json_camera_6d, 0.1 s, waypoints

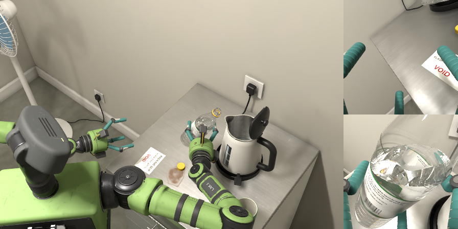R 108 50 1510, 6 -64 77, 86 -36 -37, 87. L -164 73 1557, 90 -20 40, 42 68 -60, 102. Camera 1340, -4 -65 -76
{"right": {"position": [0.108, 0.050, 1.510], "rotation": [-0.512, -0.683, -0.521, 0.856, -0.361, -0.369], "gripper": 0.087}, "left": {"position": [-0.164, 0.073, 1.557], "rotation": [0.147, -0.707, -0.692, 0.418, 0.678, -0.604], "gripper": 0.102}}

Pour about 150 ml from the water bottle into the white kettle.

{"right": {"position": [0.110, 0.023, 1.467], "rotation": [-0.255, -0.726, -0.638, 0.967, -0.182, -0.179], "gripper": 0.078}, "left": {"position": [-0.165, 0.072, 1.557], "rotation": [0.142, -0.703, -0.697, 0.414, 0.682, -0.603], "gripper": 0.102}}
